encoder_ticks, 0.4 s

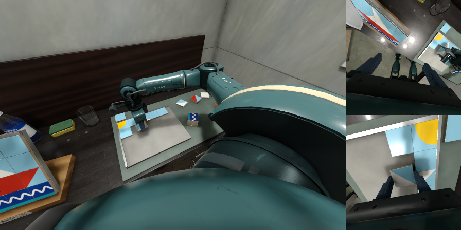R joints 76 46 -86 102 -102 86 -18, 456 -199 56, 1 -1 -100, 97 -26 1, 54. L joints 122 27 -94 82 -63 105 -122, 463 122 375, 0 0 -100, 1 -100 0, 110. Torso joints 441. Base. Head -45 46. Camera 87 -56 500, 49 -49 -72, -70 -71 0
2910,2567,1064,3213,890,3025,1842,54,3437,2357,984,2976,1333,3245,655,110,441,0,0,2048,1540,2571

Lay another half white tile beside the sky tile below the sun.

2908,2529,1065,3206,883,3032,1896,45,3438,2357,984,2976,1334,3245,655,110,441,0,0,2048,1540,2571
